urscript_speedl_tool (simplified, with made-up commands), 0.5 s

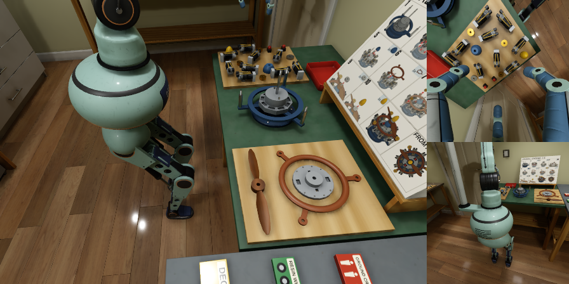R 151 317 935, -2 100 -1, -38 0 93, 104, tips 0 -64 147, 50 29 147, -51 29 147. Base. Camera 1342, -3 74 67, 100 4 0

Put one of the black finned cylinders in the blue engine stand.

speedl(in_tool([-0.020, 0.000, 0.181, -0.01, -0.01, -0.05]), a=5)
rq_move(134)
set_thumb([0.000, 0.026, 0.000])
set_index([-0.029, -0.017, 0.000])
set_middle([0.028, -0.017, 0.000])
set_base([0.000, 0.000, 0.000])
